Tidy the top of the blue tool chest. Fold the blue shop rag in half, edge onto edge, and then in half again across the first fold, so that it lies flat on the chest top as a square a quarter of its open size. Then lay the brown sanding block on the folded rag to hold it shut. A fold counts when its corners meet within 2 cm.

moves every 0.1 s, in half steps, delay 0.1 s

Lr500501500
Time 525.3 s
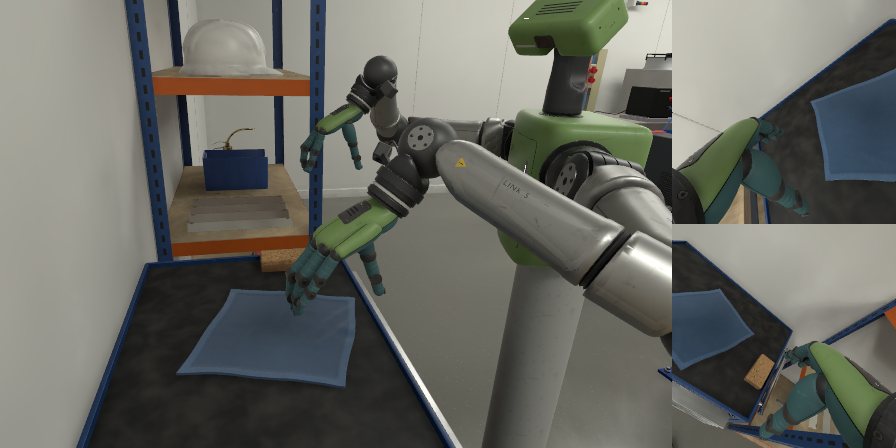C521 R499554486501600500404500473096t515488623i521606624m504606625r487607622l472604602e541545566 L502572376499600500596500528096t515512623i521394624m504394625r487393622l472396602e587552330

R495504496t500506501i500494501m500494500r500494500l500496502 L492502504t500494501i500506501m500506500r500506500l500504502e496486499
R487508489t500511501i500489501m500488500r500488500l500491504 L484504505t500489501i500511501m500512500r500512500l500509504e496466499
R472516476t500511501i500488501m500488500r500488500 L470510503t500488501i500512501m500512500r500512500e475510506
R458524463t500512500i500488500m500488500r500488500l500496502 L454516506t500487500i500512500m500512500r500512500
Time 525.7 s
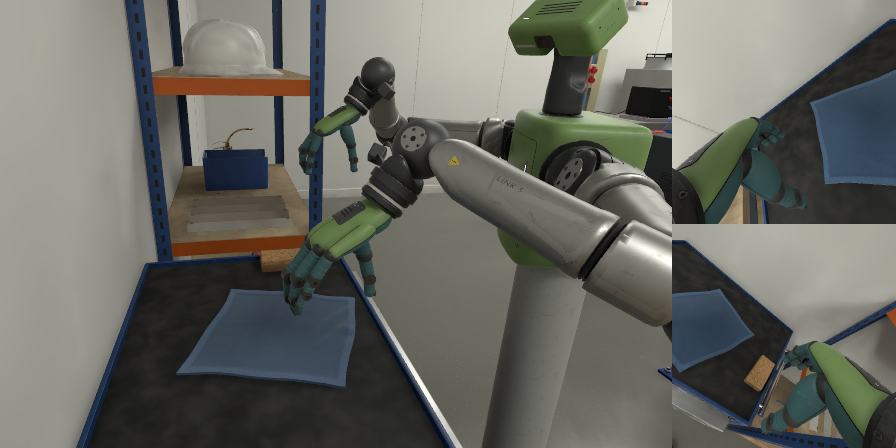C521 R496556484501600500404501473083t515498624i521595626m504596625r487596622l472597606e540546564 L498573377499600500596501527082t515502624i521405626m504404625r487404622l472403606e585550330

R446530453500502500500t500512500i500489500m500488500r500488500l501494503 L439524513502504501500t500488500i500511500m500512500r500512500l501506503
R442534453t500512500i500489500m500488500r500488500l501490503 L435524516500508500500t500488500i500511500m500512500r500512500l501510503
R444536452499504502500t500512500i500489500m500488500r500488500l500485502 L435522518500510500500t500488500i500511500m500512500r500512500l501515502
R442538451499504502500t500511500i500489500m500488500r500488500l500486501 L433524518500510500500t500489500i500511500m500512500r500512500l500514501
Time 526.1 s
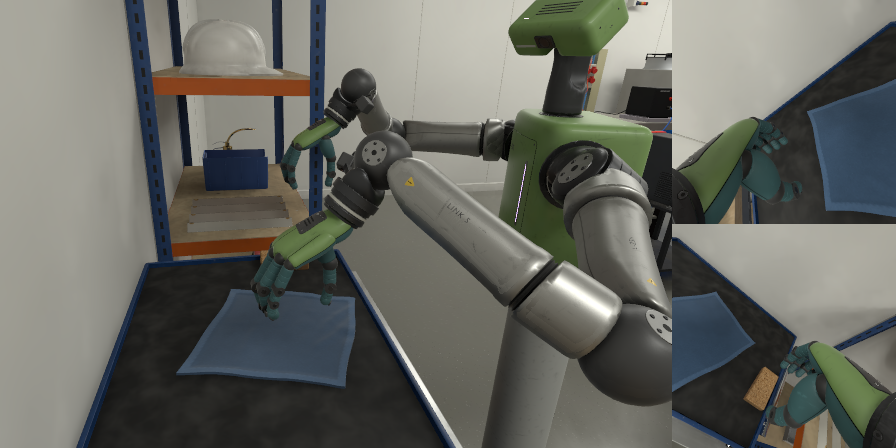C521 R484563473501600500403501475054t515512624i521581626m504581625r488581622l473585609e536548553 L484578381500600501598500522053t515487624i521419626m504419625r488419622l473415609e570566338

R444538452499506502500t500510500i500490500m500489500r500490500l500489500 L434526516500512500500t500490500i500510500m500511500r500507500l500511500
R444538452500506500500t500508500i500494500m500495500r500495500l500495500 L435526516499516502500t500497500i500506500m500505500r500505500l500505500
R444540452500506500500t500502500i500496500m500497500r500497500l500496500 L435526516499520502500t500498500i500504500m500503500r500503500l500504500
R446544453499508502500t500499500 L438526515499520502500
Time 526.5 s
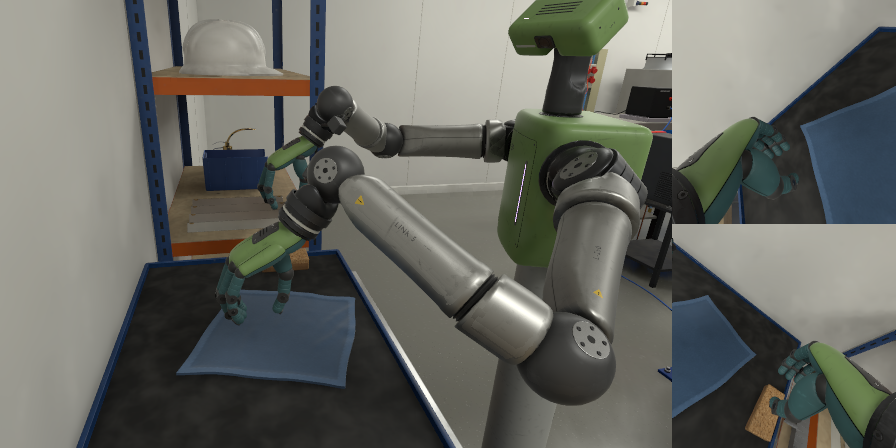C521 R471572463501600501402501479034t515522624i521571626m504571625r488572622l473575609e533550540 L470583385500600500599500510036t515480624i521429626m504429625r488428622l473425609e560572345

R447546455499508502500t500503499i500497499m500498499l500498500e494504441 L440528516502522501500t500495499i500504499m500503499
R447548455499508502500t500502500i500500499m500499500e496490444 L440530516502524501500t500498500i500500499m500501500l500501500
R449548456499510502500i500501500e496478442 L441532514499526502500i500499500
R453552459499510502500e499478439 L445534513499526502500m500499500
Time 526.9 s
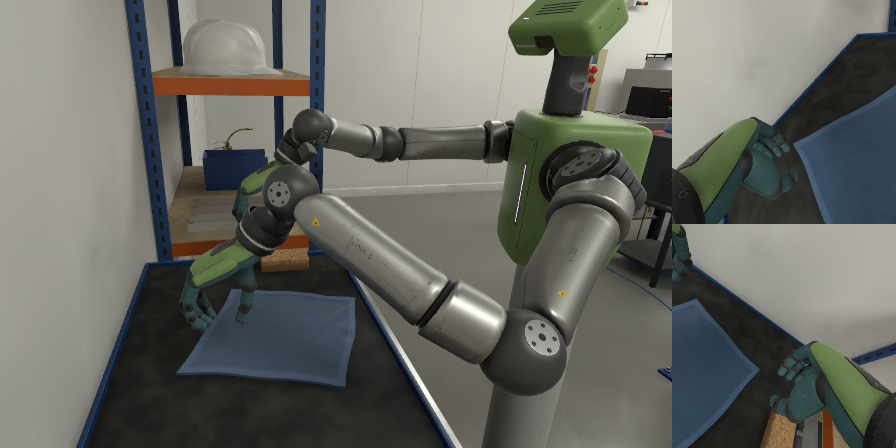C521 R460582453501600501401501485032t515523624i521570625m504570625r488571622l473573609e532548527 L457590389500600500600500492031t515477624i521431625m504430625r488429622l473427609e552575352

R456556462499510502500e502486435 L449536513499526502500
R459564465499510502500e506502430 L452540511500524500500
R465564472 L461542510502518501500
R477560480499504502500 L475538506501510503500
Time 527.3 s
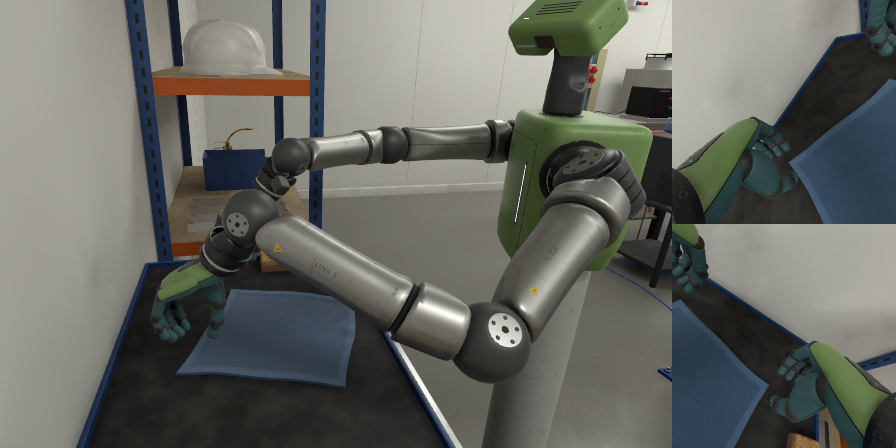C521 R451595446500600500400500491032t515523624i521571625m504570625r488571622l473573609e533548512 L446598391501600500597499475032t515477624i521430625m504430625r488429622l473427609e546577359

R487550487 L486532504
R494534494 L494522500
R498518499 L497512501
R500506500
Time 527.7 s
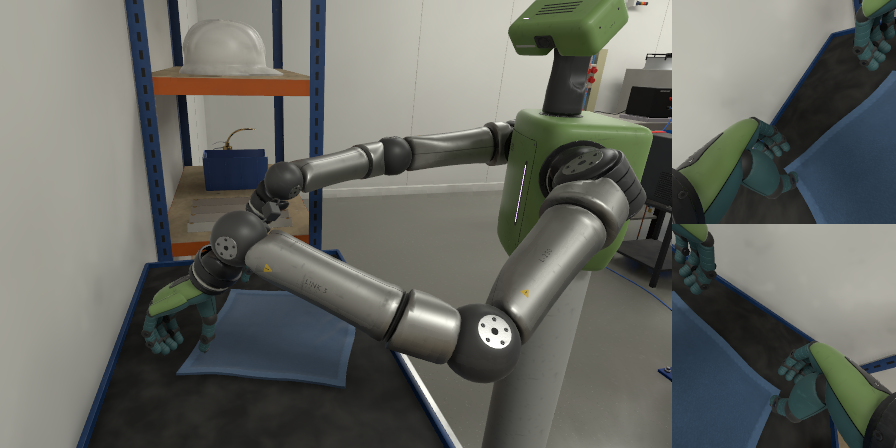C521 R449603444500600500400500492032t515523624i521571625m504570625r488571622l473573609e534552508 L444603392500600500596500473032t515477624i521430625m504430625r488429622l473427609e546579360

hold
hold
hold
R503510497498500499500 L501510503
R505526491 L504526508498500499500
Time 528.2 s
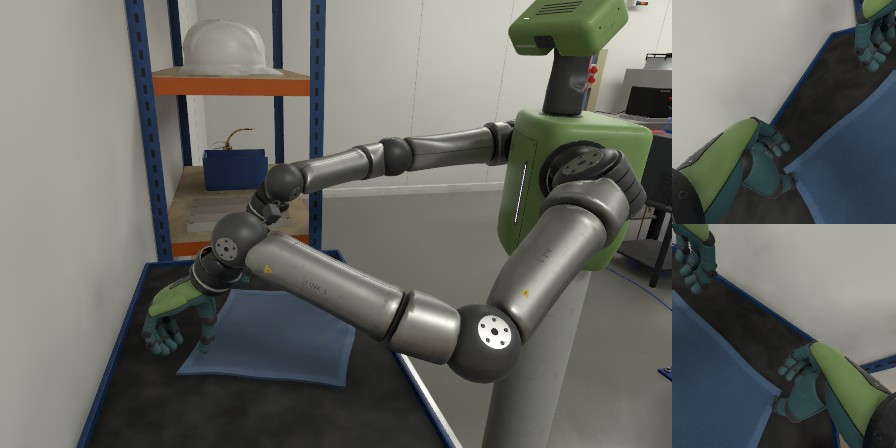C521 R450604444500600500400500492032t515523624i521571625m504570625r488571622l473573609e534553508 L444604392500600500596501473032t515477624i521430625m504430625r488429622l473427609e546579360

R503534491 L506534508
R502532494 L503534503
R500522500 L500524500
R499514502t500501500i500499500m500499500r500499500 L500514500t500499500i500501500r500501500
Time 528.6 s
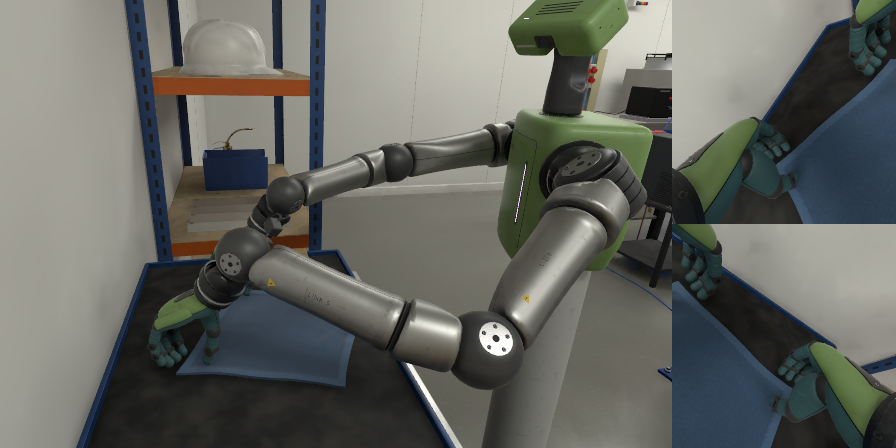C521 R450610443500600500400500492032t515523624i521571625m504570625r488571622l473573609e535556506 L445610393500600500596500473033t515478624i521430625m504430625r488429622l473427609e547582361

R502508501t500505500i500495500m500495500r500495500l500495500 L503510499t500494500i500505500m500504500r500505500l500505500
R504508501m500495500r500495500 L504510499t500495500i500505500
R504508501t500505500i500495500m500495500r500495500l500495500 L505508497t500495500i500505500m500504500r500505500l500505500
R503508503t500505500i500495500m500495500r500495500l500495500 L505510497t500495500i500505500m500504500r500505500l500505500
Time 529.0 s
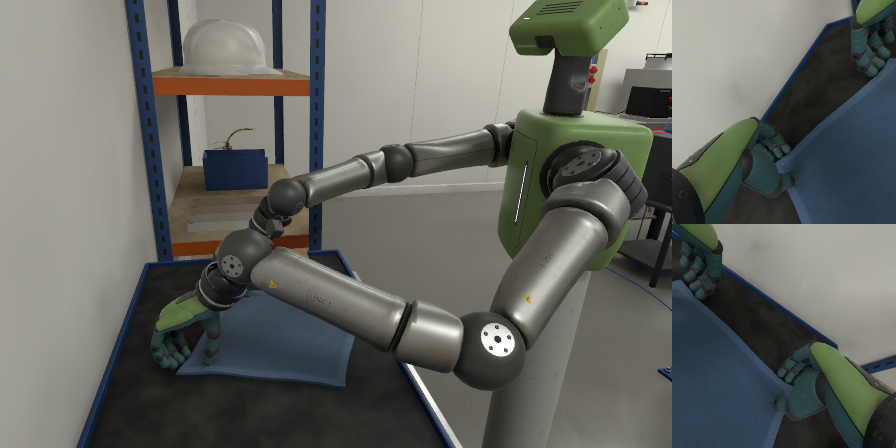C521 R451610443500600499400500492024t515527624i521566625m504565625r488566622l472568609e535557507 L446610393500600499596500473025t515474625i521435625m504434625r488434622l472432609e548582360

R506508502i500495500m500495500r500495500l500495500 L505508497t500495500i500505500m500504500r500505500l500505500
R506508502t500505500i500495500m500495500r500495500l500495500 L507508498t500495500i500506500m500504500r500505500l500505500
R504508501t500504500i500494500m500495500r500494500l500495500 L505510497t500495500i500506500m500504500r500505500l500505500
R506508502t500504500i500494500m500495500r500494500l500495500 L505508497t500495500i500506500m500504500r500505500l500505500
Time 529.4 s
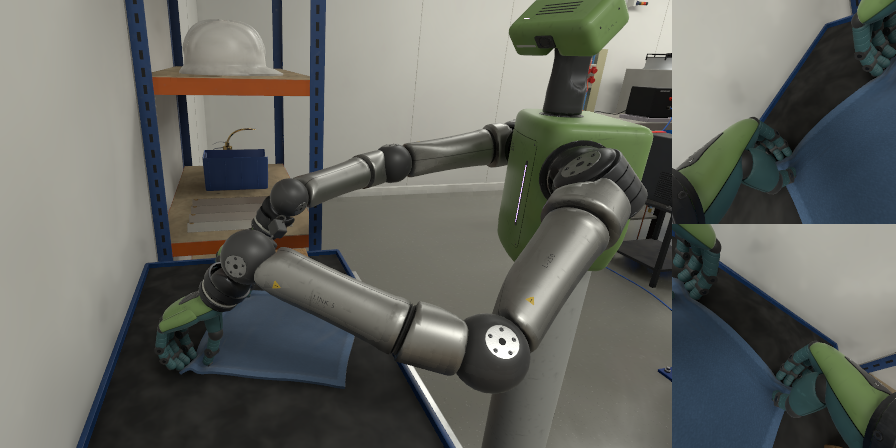C521 R452610443500600499400500492013t515532624i521560626m504559626r488559622l472562609e534557509 L447610393500600500596500473014t515469625i521441626m504438625r488440622l472438609e549582359

R506508502t500505500i500494500m500494500r500494500l500494500 L505508497t500495500i500506500m500504500r500505500l500506500
R505508504t500504500i500494500m500494500r500494500l500494500 L507510498t500495500i500506500m500504501r500505500l500506500
R506508502t500504500i500493499m500494499r500494500l500494500 L507508498t500494500i500507499m500505500r500505500l500506500
R506508502t500504500i500492498m500494499r500494500l500494500 L507508498t500494500i500508498m500505500r500505500l500506500
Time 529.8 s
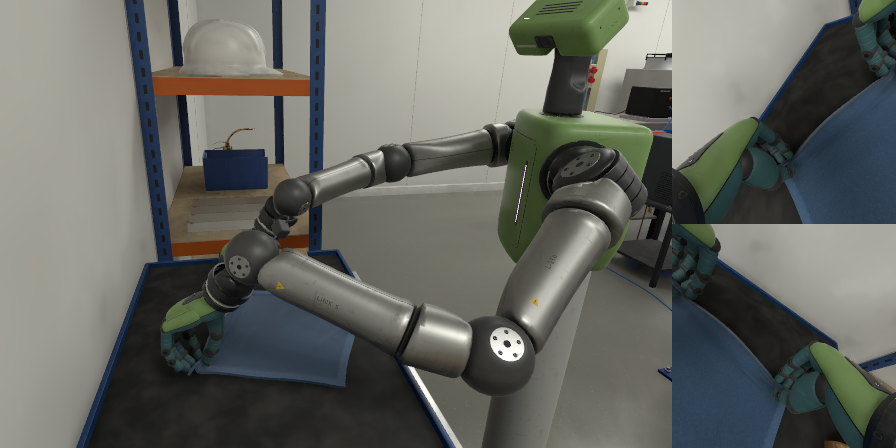C521 R454610443500600499400500492002t515537624i521554626m504553626r487552622l472555609e534557510 L448610392500600500596500473004t515464625i521446627m504443626r488446622l472446609e550582358

R504508501501502498500t500505500i500492498m500493499l500494500 L505510497t500494500m500506500r500506500l501506500
Rt500507498i499493498m500497498r500497499 Lt500499500i499504499m500506500r500505500
Rt502520493i498486495m501493496 Lt500499499m500507499
Rt503532485i497479491m501489494 Lt500495498i499506498m500503498
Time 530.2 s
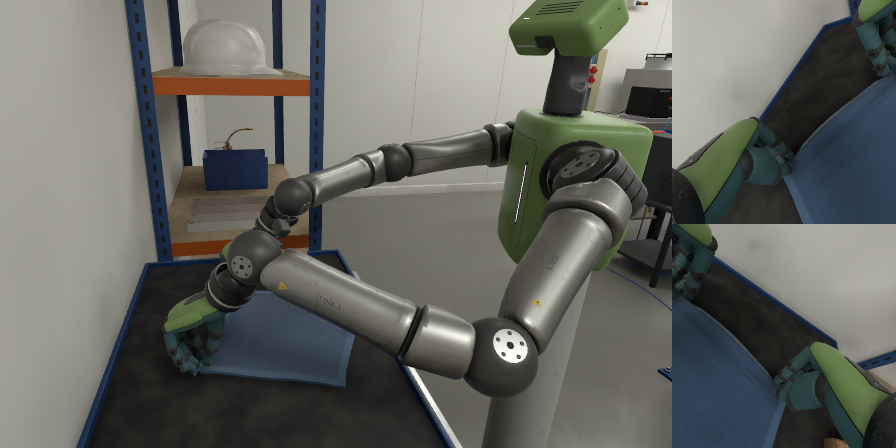C521 R454610443500600499400500493000t515537625i521553626m504551626r487547621l472549610e534557511 L449610392499600500596501473001t515463625i521446627m504447627r487452622l473451610e551582358

Rt504535483i497478490m501488494 Lt502481494i499512496m500506497
Lt504469488i498517493m501508495
R502504501 L501504496t505463482i498522490m501511494
R504490501 L503490497i499522490
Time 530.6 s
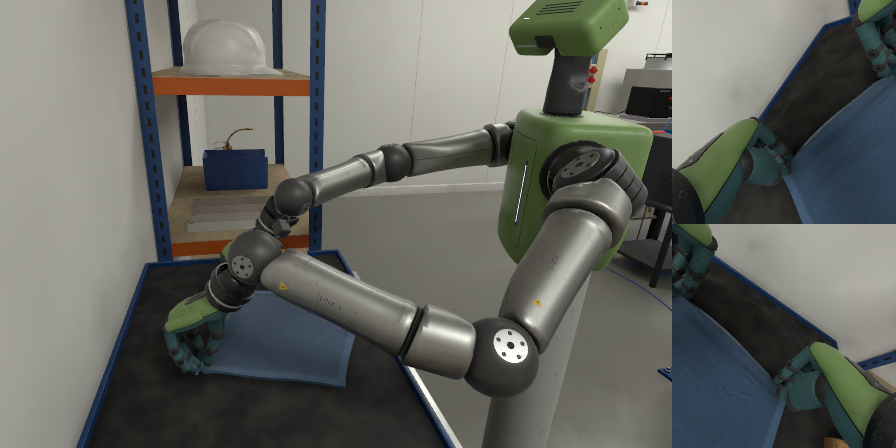C521 R454610443500600499400500493000t516538625i523552626m503549625r487547621l472549609e534557511 L449610392500600500596500473000t513461625i517446626m504447626r487453622l473452609e551582358

R508470501501500503500 L509470497500500500500
R520448498501500504500 L520448498501500504500
R537436497501500509500 L537436497501502509500
R553440492502500513500 L554440495502502513500
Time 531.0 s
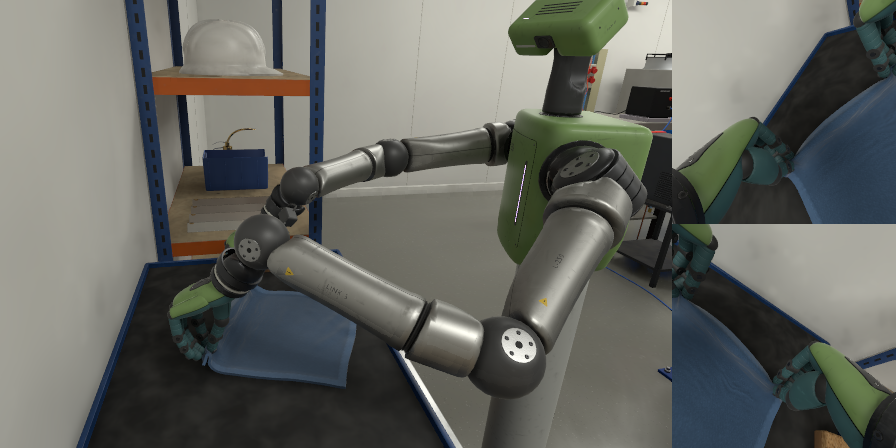C521 R459601443497600500400497493000t517538625i523552626m503548625r487547621l472549609e533553516 L453601392496600500596503473000t516461625i522447627m503448626r487453622l473452609e553579354

R568450491503500518500e494474544 L570450492503500518500
R579466490503500522500e496478539 L581466491502500520500
R585480490503500522500e499488529 L587480493501502522500
R581494491502500520500e499498516 L582492494502502520500t504465483e602440435
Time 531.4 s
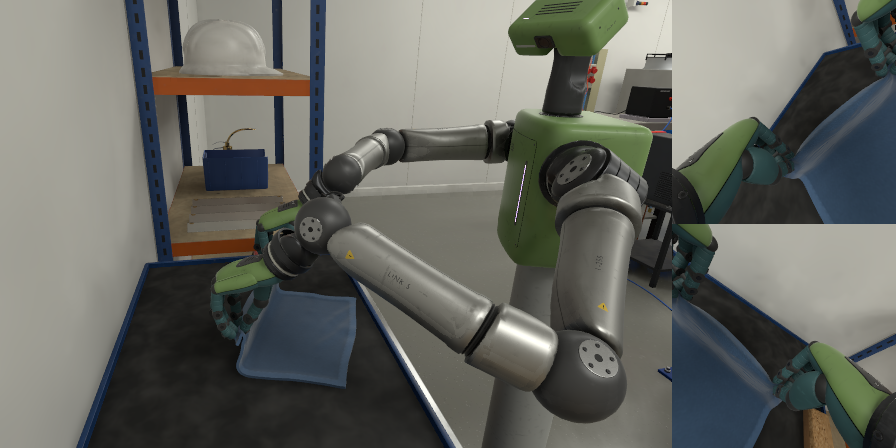C521 R474592441481598502402481492000t517538625i523553626m503548625r487547621l472549609e532549524 L470592390481598501595518473000t516461625i522446627m503448626r487453622l473452609e572574340

R577504490503500518500e500502506 L576502494503502518500e601388432
R568512491504500514500 L567508495501500515500e579338446
R558516492503500511500e502526494 L558514498501500511500e549312472
R552520494501500509500e504542493 L555520499501502509500e531332496
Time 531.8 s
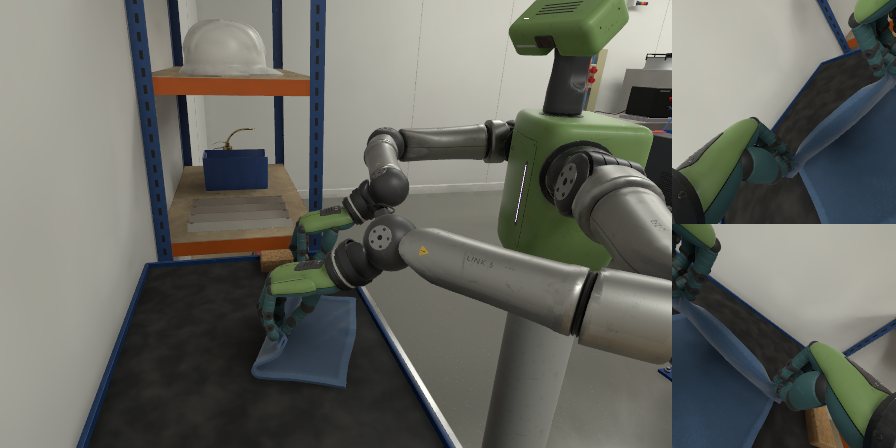C521 R489594439469595503405470492000t517539625i523553626m503548625r487547621l472549609e532552525 L484594388470595502592530473000t516460625i522446627m503448626r487453622l473452609e589543329

R553526492500502506500e505540491 L557528494e530388506
R551532492e506542489 L554532489503500503500e530442504
R538530494501500503500e507544492 L539530492
R522520499e508536496 L522520497
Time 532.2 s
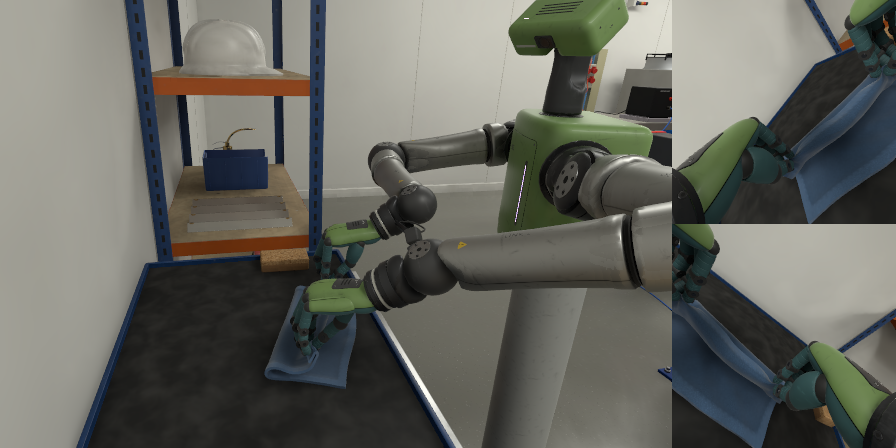C521 R499600438466594504406466492000t517539625i523553626m503548625r487547621l472549609e533561523 L495600387466594504590533472000t516460625i522446627m503448626r487453622l473452609e594527330

R508510501 L509510499
hold
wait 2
R500500500
R501502498 L501502498
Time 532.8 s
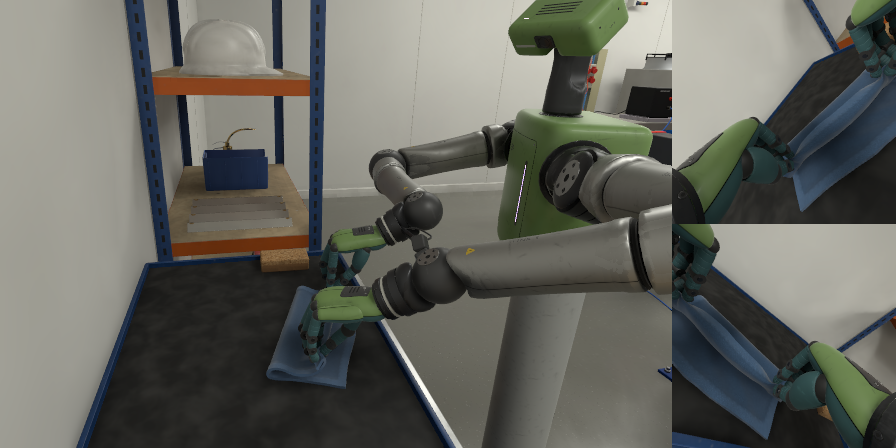C521 R500601438466594504406466492000t517539625i523553626m503548625r487547621l472549609e534563523 L496601387467594504590533472000t516460625i522446627m503448626r487453622l473452609e595527330

R503506497 L505506497
R506510494 L509510497
R508514494 L511516497499498502500
R506518496498500499500e508526496 L509520499
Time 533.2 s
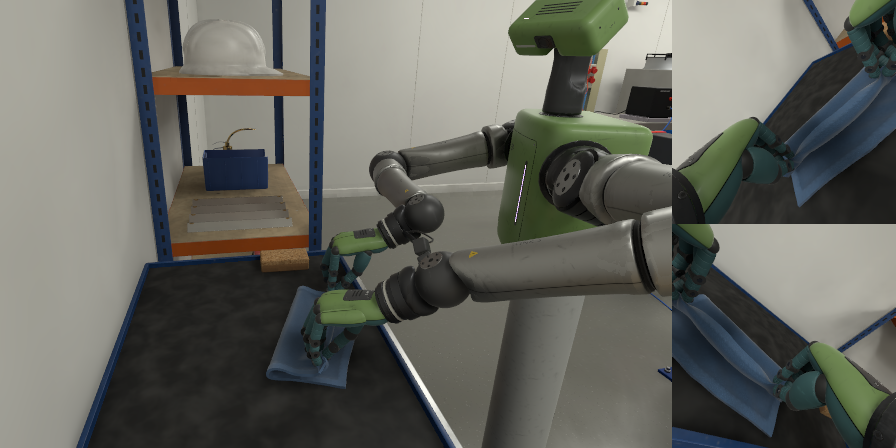C521 R501603437466594504406466492000t517539625i523553626m503548625r487547621l472549609e534564522 L498603387466594504590533473000t516460625i522446627m503448626r487453622l473452609e596528329

R503518497e509534499 L504518499
R500512500i496478490m502491495e509526499 L503512499l500499500
R500506500t501524489i497486494m502497497r500504501l499504500e504514499 L501506498t502476489i497516493m501505496r500496500l499496500
Rt500506497i498500498m501507499r500511501l499510501 Lt500495497i498502498m501496499r500490501l499491500
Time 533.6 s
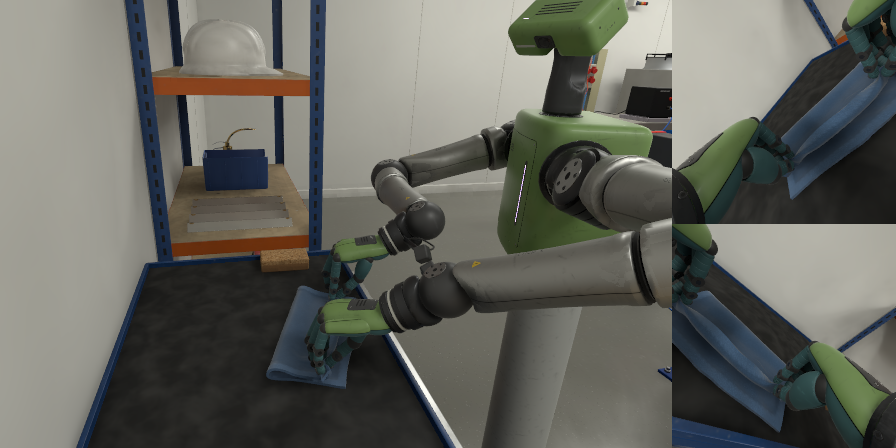C521 R502606436466594503406466493000t516539625i522553627m502549625r487548621l472549609e536570522 L499606387466594504590534473000t515460625i521445627m503447626r488452622l473450609e596529329

Rt499493500i499509499m501515501r500514501l500516500 Lt500509500i500491500m501489500r500486501l499485501
Rt499489500i499512500m501512500r500509499l500511500 Lt500512500i501491499m501490500r500491500l500489500
Rt499487501i499509499m501511501r500508500l501505499 Lt500513500i501491498m500492499r500493499
Rt500494500i500504499m500504500r500505500l501504499 Lt500506500i500496499m500497500r500495499l501496499
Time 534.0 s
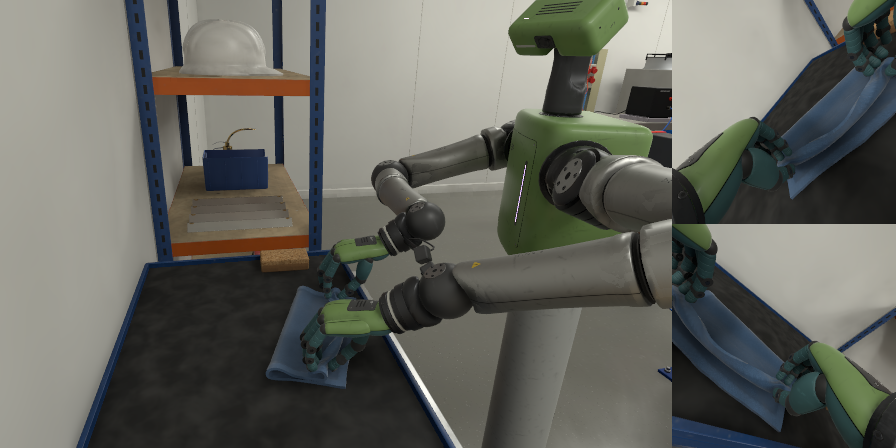C521 R502606436466594503406466493019t515530624i521565626m504563625r487561621l472563610e536570522 L499606387466594504590534473018t515470624i521436626m504436625r487439622l472437610e596529329

Rt500499500i500499499m500501500 Lt500501500i500499500
Rt500499500i500501500m500501500r500504500l500505500 Lt500502500i500498500m500497500r500495500l500494500
R506498500t500495500i500505500m500505500r500507500l500507500 L506500500t500505500i500495500m500495500r500493500l500492500
R513496500 L513496498m500495500
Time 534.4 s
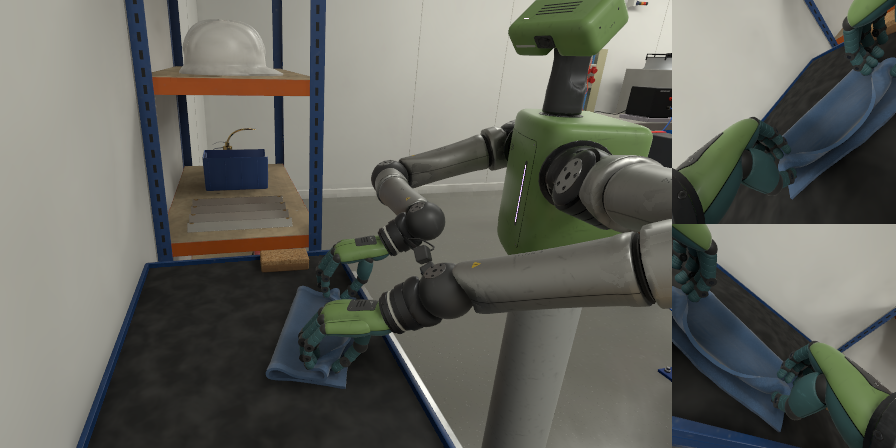C521 R502606437466594503406466493024t515527624i521566625m504567625r487567622l472569609e536570522 L499606387466594503590534473025t515473624i521433625m504433625r487432622l472430609e596529329

R524490497501500498500l500504500 L524486497499500497500
R531478496500500494500t500499500i500501500m500501500r500500499l500501500 L532474498498502493500t500502500i500498500m500498500r500498500
R530456497499500489500r500499500 L530454506496512486500t500502500l500499500
R521438501501498485500m500499500l500499500e488458498 L521440520493524483500
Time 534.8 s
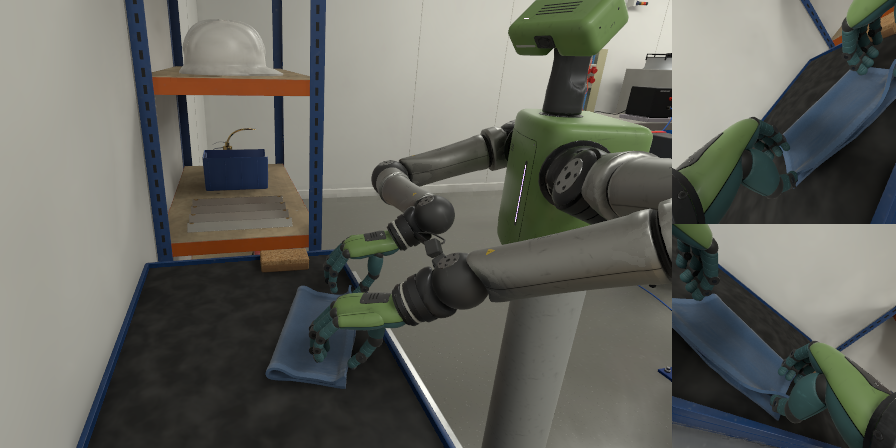C521 R508601436470595503405470493031t515524624i521570625m504570625r487570621l472572609e535569521 L505600386471596503591528469033t515477624i521429625m504429625r487428622l473427609e599517332

R511438506500496487500e483436507 L511446550491538482500
R504440514499494489500e485430520 L504462577491548482500
R498442525499494489500e487424534 L497484592491552484500
R497442533499492489500e492420544 L492498592489552488500
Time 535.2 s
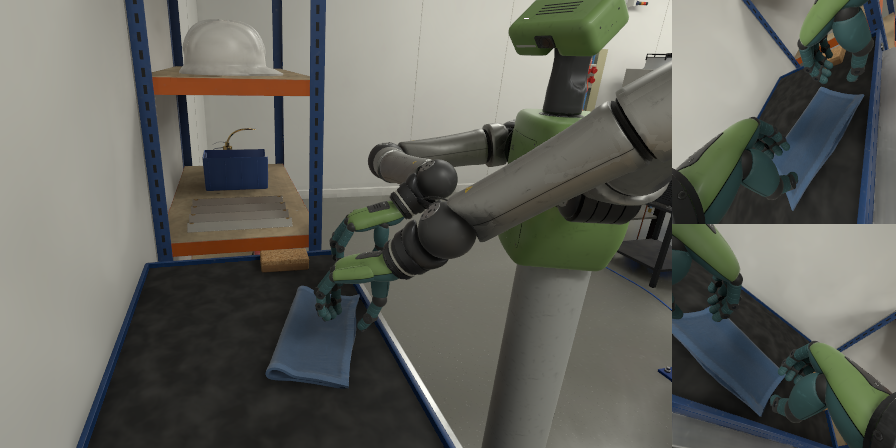C521 R510588439478598502403479489031t515524624i521570625m504569625r487570622l472572609e532554525 L507592400484599502579514440034t515478624i521429625m504429625r487428622l473426609e584490349

R497442541501492492500e497438554 L487504590491554491500
R493442552501492492500e501462559 L482504593493554489500
R489446559499494489500e506476565 L479506590493550489500e413478591
R489452564499494489500 L479506583492546491500e427500566
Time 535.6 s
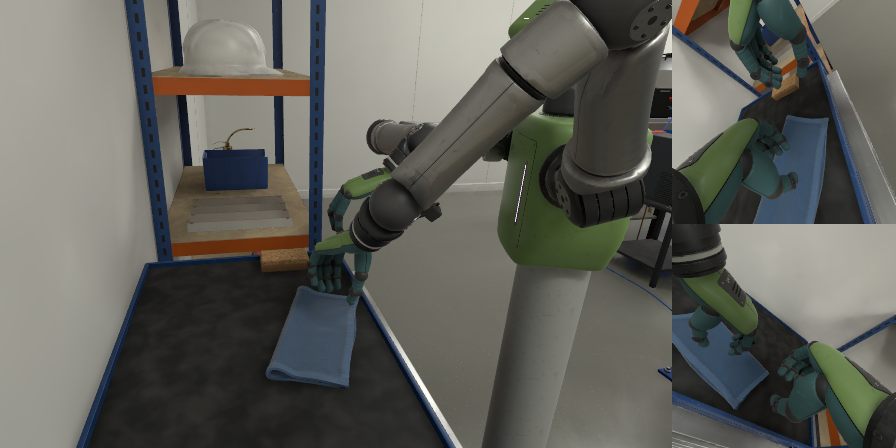C521 R509575450485599501402486484031t515524624i521570625m504569625r487570622l472572609e532544537 L504593419493600500550503414034t515478624i521429625m504429625r487428622l473426609e563481370

R486454573501492492500 L482510580492544491500e435522537
R477452587501492492500 L483518583492544491500e432542520
R473456592501494490500 L485528577494538494500e433554511
R472460590501494490500 L486538567496532494500e435562510
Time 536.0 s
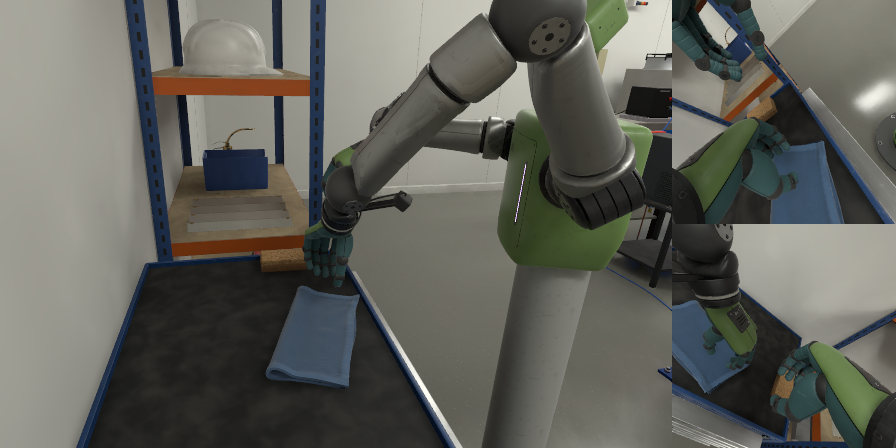C521 R505565468492600500403492478031t515524624i521570625m504569625r487570622l472572609e536541555 L500597436498600495520495402034t515478624i521429625m504429625r487428622l473426609e548489377

R477472568500496494500 L491534547497524495500e450552504
R483484545499498496500 L494522530499514497500e470536501
R491492522 L497510514500508500500
hold
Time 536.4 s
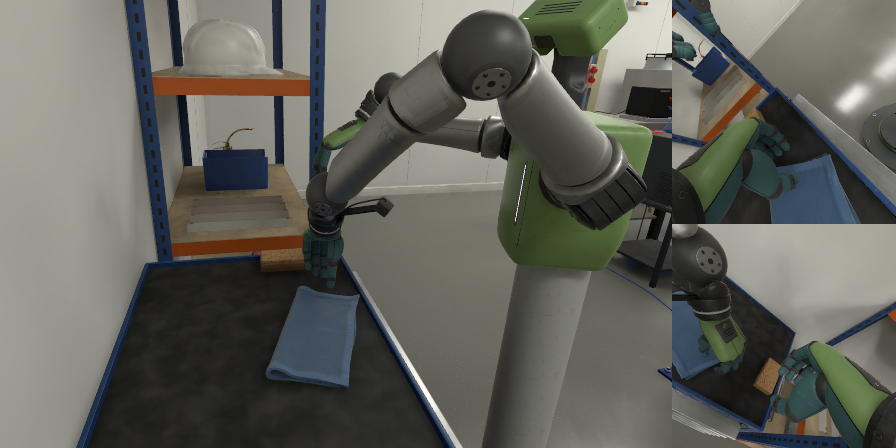C521 R501561478496600500403496476031t515524624i521570625m504569625r487570622l472572609e540540565 L498602443500600493507493401034t515478624i521429625m504429625r487428622l473426609e541497378

hold
L501502498
R500500500 L503516492
L504534482
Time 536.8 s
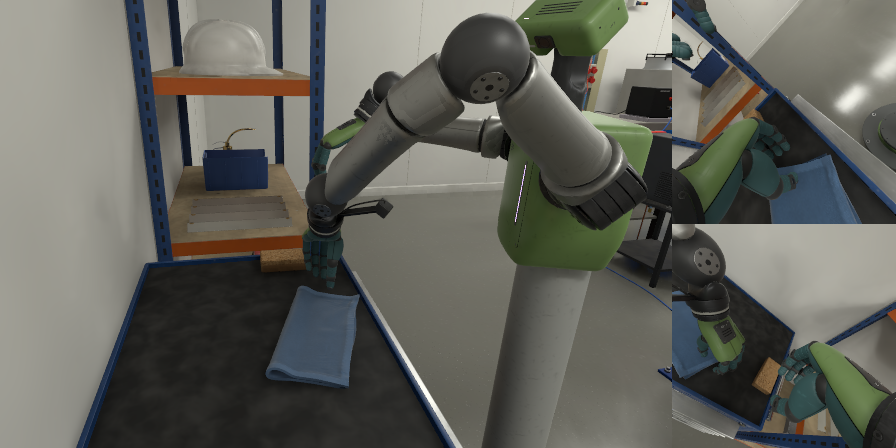C521 R501561478496600500403496476031t515524624i521570625m504569625r487570622l472572609e540540565 L499603443499600493507493401034t515478624i521429625m504429625r487428622l473426609e540498378

L504542482502502501500
L503540492
L501530498500500500500
L501516498t500499500m500501500r500501500l500501500
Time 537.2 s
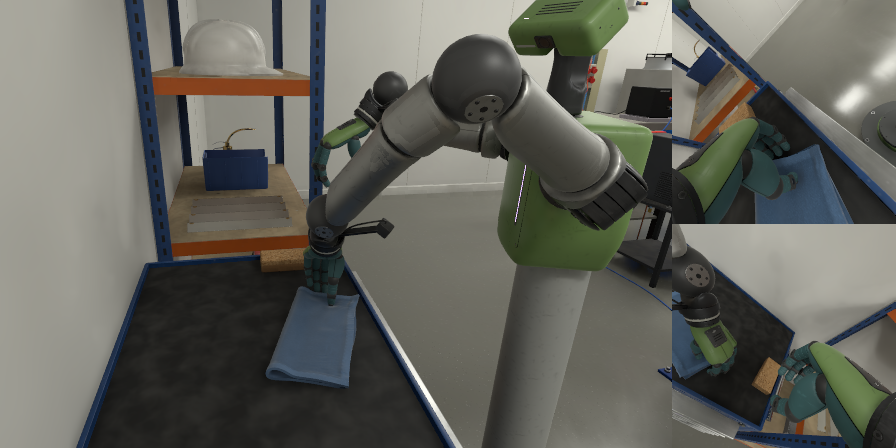C521 R501561478496600500403496476031t515524624i521570625m504569625r487570622l472572609e540540565 L499610441499600494506494400034t515479624i521430625m504430625r487428622l473426609e538503376

L499514496t500495500i500503500m500505500r500505500l500505500
L500510494
L501506492m500505500r500505500l500505500
L501506492t500495500i500504500m500505500r500505500l500505500
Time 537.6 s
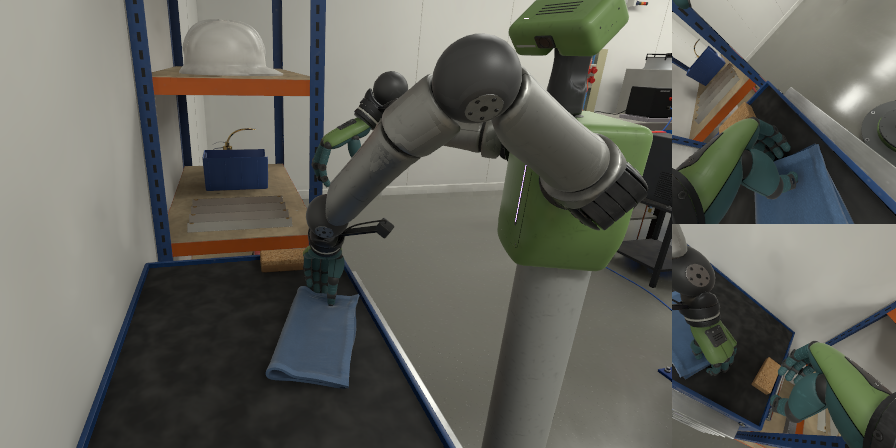C521 R501561478496600500403496476031t515524624i521570625m504569625r487570622l472572609e540540565 L499610440499600493507493400027t515476624i521432625m504434625r487433622l472431609e539502375

L501506492t500496500i500503500m500505500r500505500l500505500
L501506492t500496500i500503500m500505500r500505500l500505500
L500506494t500497500i500503500m500505500r500505500l500505500
L500504494t500497500i500503500m500505500r500505500l500505500
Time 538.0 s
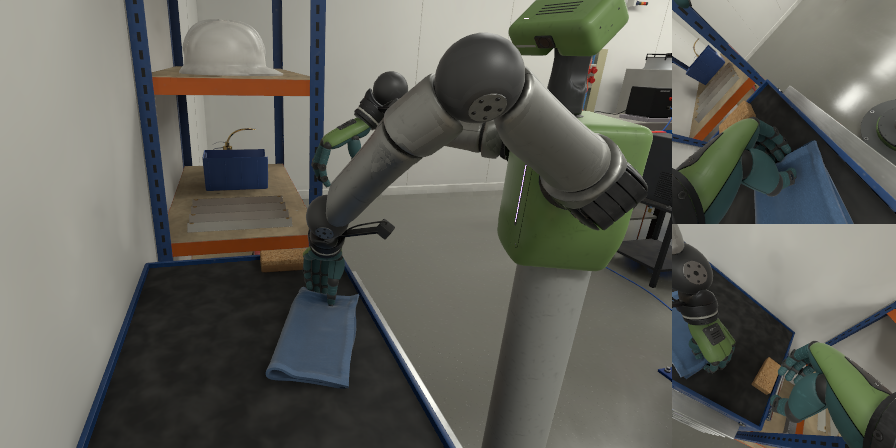C521 R501561478496600500403496476031t515524624i521570625m504569625r487570622l472572609e540540565 L499610439499600493507493400018t515471624i521436625m504440625r487439622l472438609e539502375

L500506494t500497501i500503501m500505500r500505500l500505500
L502506494t500497501i500504501m500505500r500505500l500505500
L503504492t500497501i500505500m500506500r500506500l500505500
L501506492t500495500i500507499m500506499r500506500l500505500
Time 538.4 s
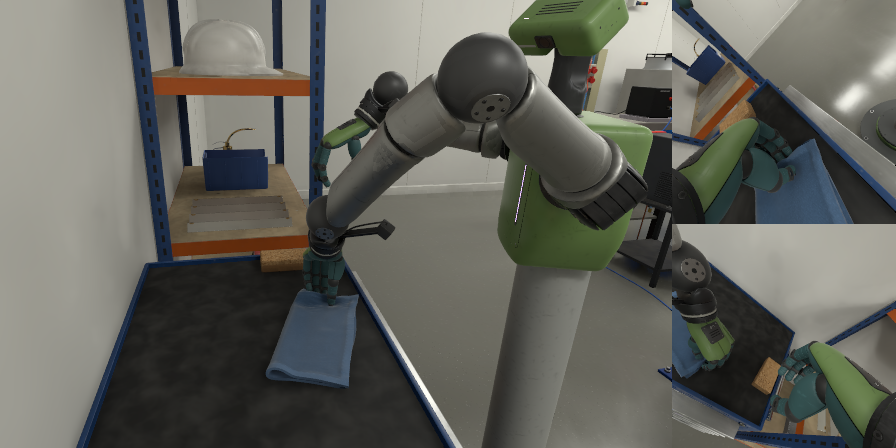C521 R501561478496600500403496476031t515524624i521570625m504569625r487570622l472572609e540540565 L499610438499600493507493400009t515466624i521440626m504445626r487446622l472444609e540502374

L501506492t500495500i500507499m500507499r500506500l501505500
L501506492t500495500i500506500m500508499r500506500l501505500
Lt499500500i500505500m500503498
Li499507499
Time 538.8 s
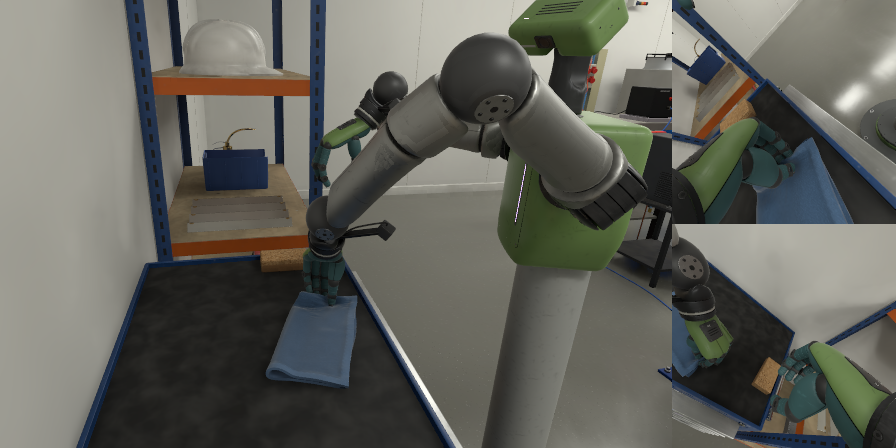C521 R501561478496600500403496476031t515524624i521570625m504569625r487570622l472572609e540540565 L499610437499600493507493400003t516464625i522445626m503447628r487452622l473450609e540502373

Li499508498l500501500
Lt499496499m501503498
Lt501483495i499508497m501506498
L500498500t502472489i499514494m501509496
L499486496t504465483i498518491m501511494e508498488
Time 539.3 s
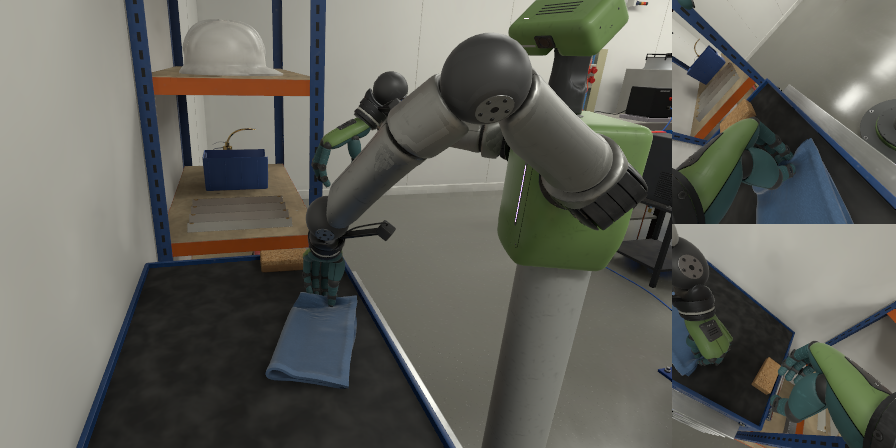C521 R501561478496600500403496476031t515524624i521570625m504569625r487570622l472572609e540540565 L499609437499600493507493400002t516465625i521448626m504448626r487453622l473451609e540502373

L501474492e516498476
L500454481504502499500e528494465
L497440470509506499500t503467484
L492436453515510501500m499511495
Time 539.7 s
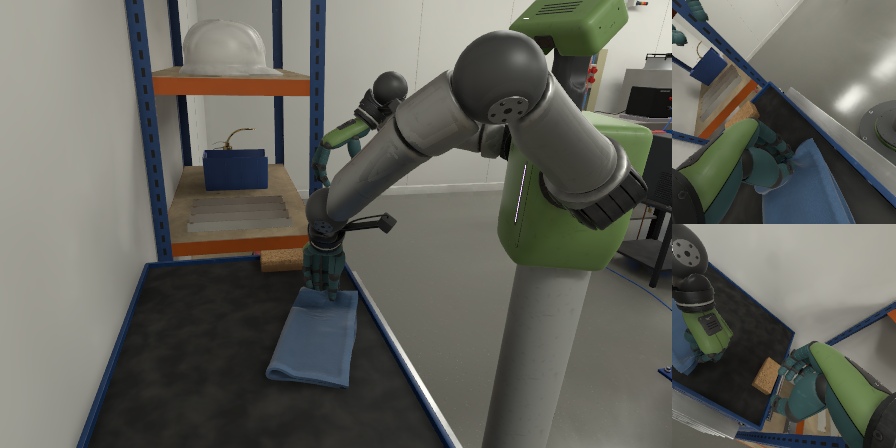C521 R501561478496600500403496476031t515524624i521570625m504569625r487570622l472572609e540540565 L499602434499600495505495400000t517462624i523447626m506448626r487453622l473451609e546501366

L491444438521514501500
L489456425526516498500
L489470420528518499500i496520491
L488486416528518499500
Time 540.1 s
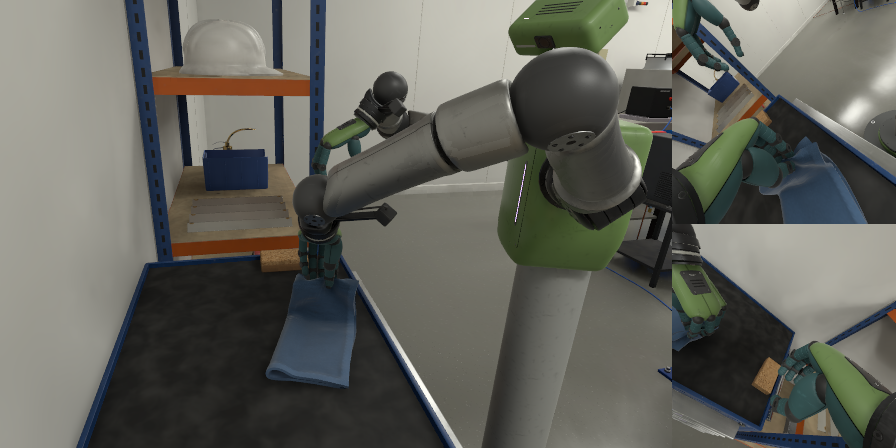C521 R501561478496600500403496476031t515524624i521570625m504569625r487570622l472572609e540540565 L498591420500599512495512401000t517461624i523447626m503450625r487453622l473451609e556511350

L487498411528518499500
L489512414523516499500
L489522418519514500500
L489530431513508500500
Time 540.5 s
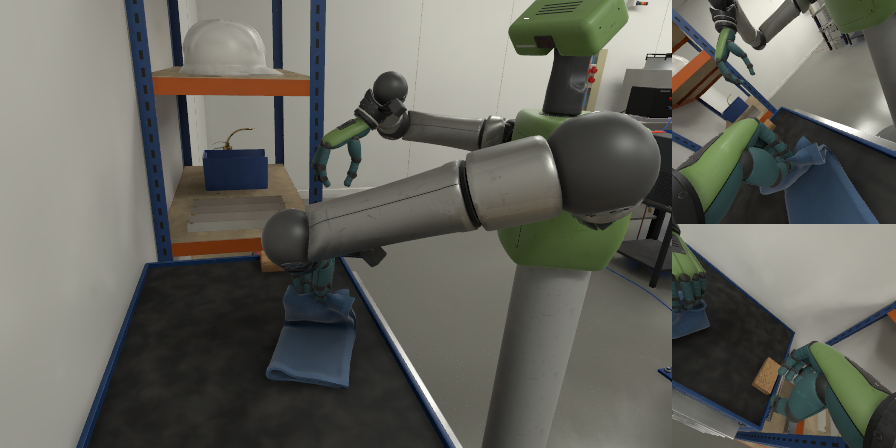C521 R501561478496600500403496476031t515524624i521570625m504569625r487570622l472572609e540540565 L496592402502595530483530406000t516461624i521446626m503450625r487453622l473451609e559522344

L490532446506504500500e486514504
L494526466i499522490e486500510
L497518484e489496509
L500510494
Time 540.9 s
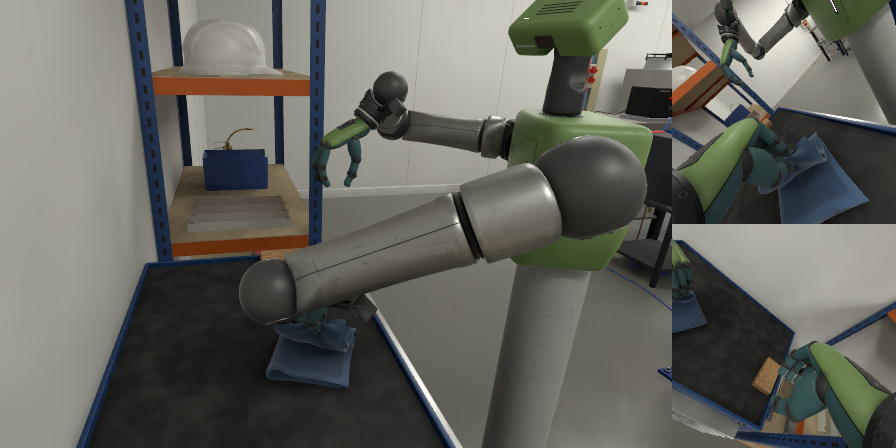C521 R501561478496600500403496476031t515524624i521570625m504569625r487570622l472572609e540540565 L494598392503594535480535408000t516461624i520445626m503450625r487453622l473451609e556524345

hold
hold
L501502498
L502506488498498499500
L503510480
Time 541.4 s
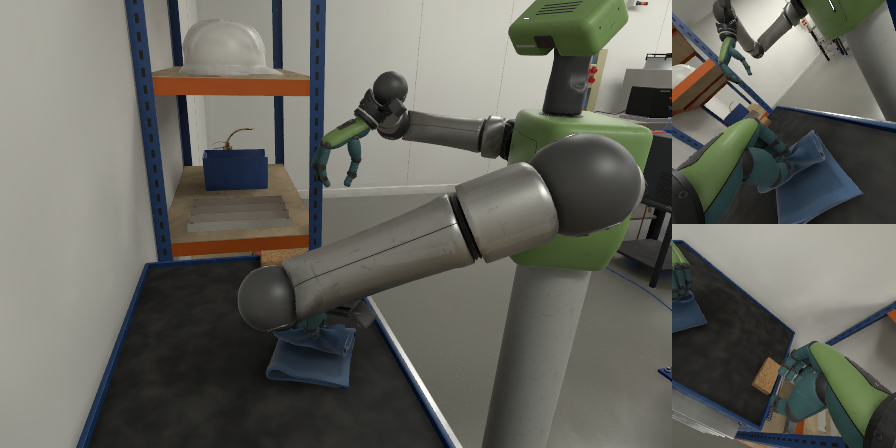C521 R501561478496600500403496476031t515524624i521570625m504569625r487570622l472572609e540540565 L495599391503594534480534408000t516461624i520445626m503450625r487453622l473451609e557524345

L503514478500498500500
L504520482500498500500
L503518491
L501512496i499522491r500499500e494498504
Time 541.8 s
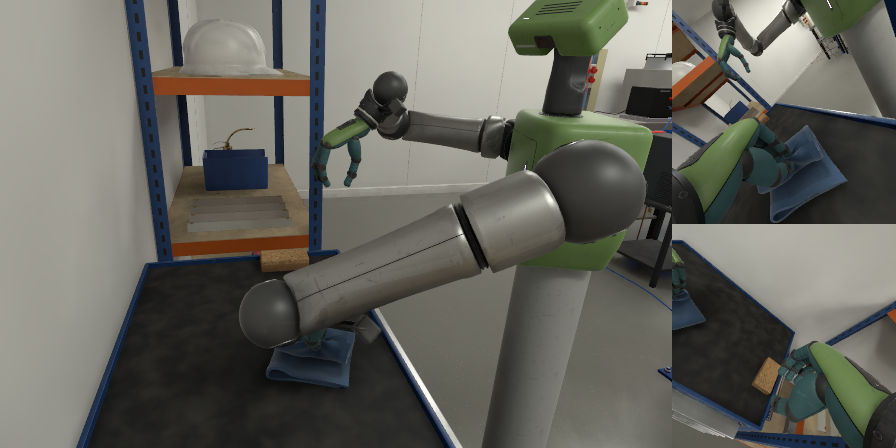C521 R501561478496600500403496476031t515524624i521570625m504569625r487570622l472572609e540540565 L495602387503594534482534408000t516461624i520445626m503450625r487453622l473451609e557526344

L501508498t502478490i500514494m502503497r500495500l499496500
L498502499t500497497i500497499m501492499r500488500l499490501
Lt499510500i499494498m501489500r500486500l499483501
Lt498514501i499488499m500485500r500485500l500488500
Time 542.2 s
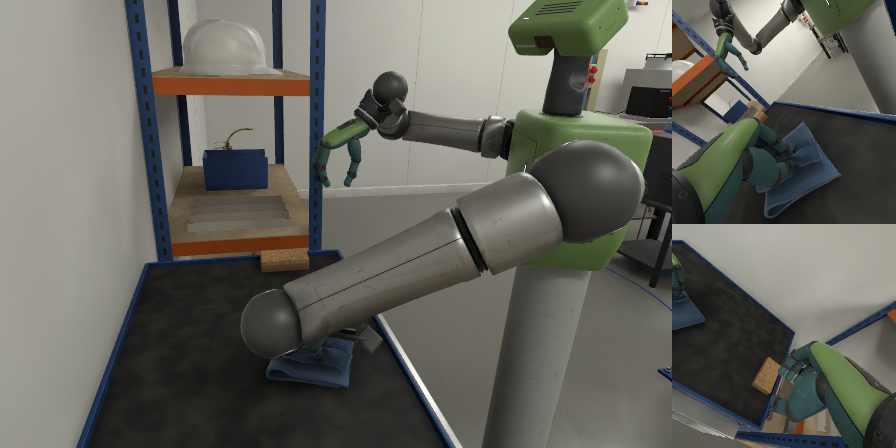C521 R501561478496600500403496476031t515524624i521570625m504569625r487570622l472572609e540540565 L495604387503594534482534408001t516460623i521443626m504445625r487446622l472444610e556525344

Lt498515502i500489499m500487501l501491499
Lt499506501i500493500m500494500l501495499
Lt500501500i500499500m500499500
Lt501501500i500499501m500499500r500497500l500496500
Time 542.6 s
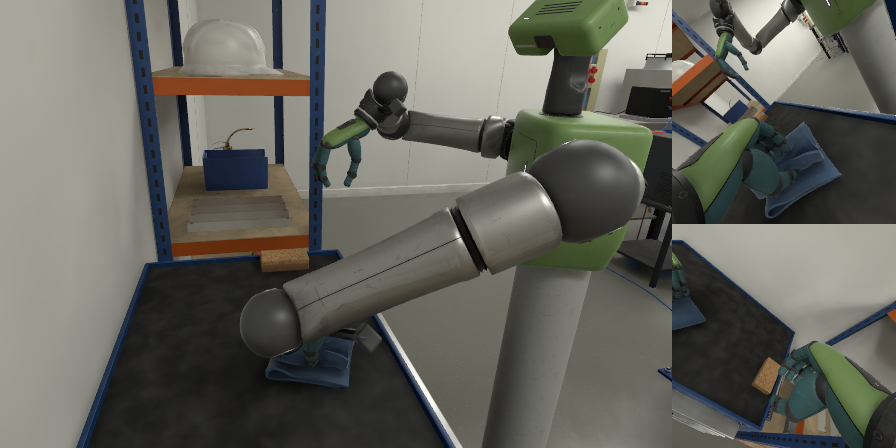C521 R501561478496600500403496476031t515524624i521570625m504569625r487570622l472572609e540540565 L495604387503594534482534408027t514475625i521432625m504432625r487434622l472432609e556525344

L500500494t500507500i500493500m500493500r500492500l500491500
L500496487t500512500i500488500m500488500r500490500l500487500
L498484474496500501500r500490500l500490500
L496464463491500501500t501500500i500501500m500501500r500499500l500501500
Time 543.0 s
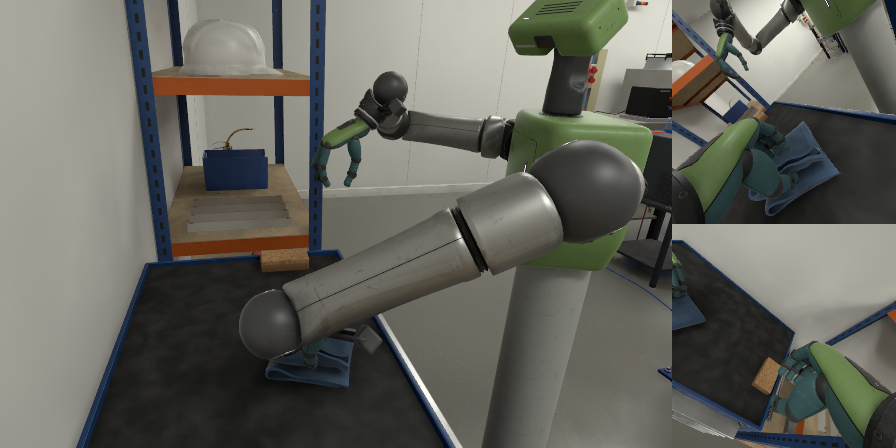C521 R501561478496600500403496476031t515524624i521570625m504569625r487570622l472572609e540540565 L495603385503594533482533408043t515482625i521424625m504424625r487425622l472421609e557525344

L497434463480500502500t500502500i500499500m500499500r500497500l500499500
L499416472472500501500t500507500i500493500m500493500r500492500l500493500
L500426487476500503500t500514500i500485500m500485500r500486500l500486499
L500454494483500501500t500517500i500483500m500483500r500484500l500486497
